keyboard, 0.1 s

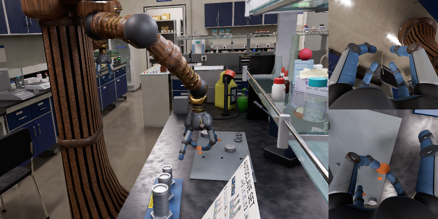R 138 523 1154, 1 100 0, -70 0 71, 32, tips 0 -25 163, 123 0 174, 0 26 163, -127 0 172. L -482 323 2150, 0 100 0, 92 0 -38, 60, tips 0 40 179, 39 0 178, 0 -39 178, -39 0 178. Base. Camera 606, -1 27 96, 100 4 0

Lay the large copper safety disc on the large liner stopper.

R> a9 r9 s19 e1 x15 L> x1
